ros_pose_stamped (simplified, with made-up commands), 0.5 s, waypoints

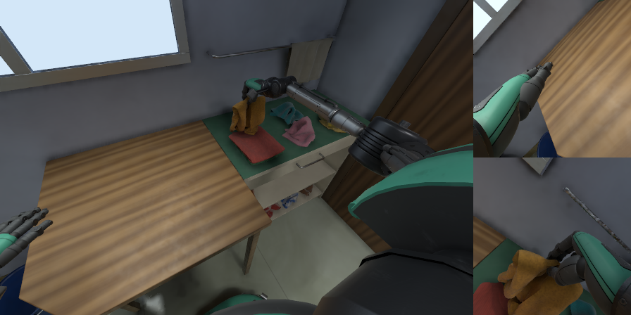R 701 -428 975, 41 1 -91, 91 3 41, 2, tips 10 39 123, 21 55 126, 4 57 127, -13 49 122, -28 50 109. L 435 291 892, 20 -4 -98, -94 25 -21, 29, tips 56 -104 74, 27 -144 97, 4 -153 102, -18 -145 97, -40 -122 85. Base. Head -29 43. Camera 98 -40 1373, 60 -35 -72, -48 -88 3
right_pose: {position: {x: 0.7012, y: -0.4284, z: 0.9750}, orientation: {x: 0.679, y: 0.704, z: 0.149, w: 0.147}}
right_gripper: {position: 0.0017}
right_thumb: {thumb_x: 0.0099, thumb_y: 0.0392, thumb_z: 0.1233}
right_index: {index_x: 0.0208, index_y: 0.0548, index_z: 0.1259}
right_middle: {middle_x: 0.0042, middle_y: 0.0569, middle_z: 0.1265}
right_ring: {ring_x: -0.0127, ring_y: 0.0491, ring_z: 0.1222}
right_little: {little_x: -0.0280, little_y: 0.0500, little_z: 0.1094}
left_pose: {position: {x: 0.4346, y: 0.2909, z: 0.8916}, orientation: {x: -0.606, y: 0.789, z: -0.080, w: 0.068}}
left_gripper: {position: 0.0295}
left_thumb: {thumb_x: 0.0561, thumb_y: -0.1039, thumb_z: 0.0742}
left_index: {index_x: 0.0270, index_y: -0.1436, index_z: 0.0971}
left_middle: {middle_x: 0.0045, middle_y: -0.1531, middle_z: 0.1020}
left_ring: {ring_x: -0.0181, ring_y: -0.1447, ring_z: 0.0972}
left_little: {little_x: -0.0402, little_y: -0.1225, little_z: 0.0855}
base: {forward: 0.0000, left: 0.0000, turn_left: 0.000}
head: {pan: -0.498, tilt: 0.750}

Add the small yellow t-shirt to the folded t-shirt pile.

right_pose: {position: {x: 0.5745, y: -0.4281, z: 0.8689}, orientation: {x: 0.668, y: 0.691, z: 0.199, w: 0.192}}
right_gripper: {position: 0.0000}
right_thumb: {thumb_x: 0.0199, thumb_y: 0.0742, thumb_z: 0.1051}
right_index: {index_x: 0.0195, index_y: 0.0334, index_z: 0.1163}
right_middle: {middle_x: 0.0048, middle_y: 0.0436, middle_z: 0.1200}
right_ring: {ring_x: -0.0122, ring_y: 0.0471, ring_z: 0.1213}
right_little: {little_x: -0.0279, little_y: 0.0507, little_z: 0.1094}
left_pose: {position: {x: 0.4346, y: 0.2909, z: 0.8917}, orientation: {x: -0.606, y: 0.788, z: -0.080, w: 0.068}}
left_gripper: {position: 0.0292}
left_thumb: {thumb_x: 0.0558, thumb_y: -0.1042, thumb_z: 0.0745}
left_index: {index_x: 0.0269, index_y: -0.1438, index_z: 0.0973}
left_middle: {middle_x: 0.0048, middle_y: -0.1525, middle_z: 0.1025}
left_ring: {ring_x: -0.0181, ring_y: -0.1448, ring_z: 0.0972}
left_little: {little_x: -0.0403, little_y: -0.1225, little_z: 0.0855}
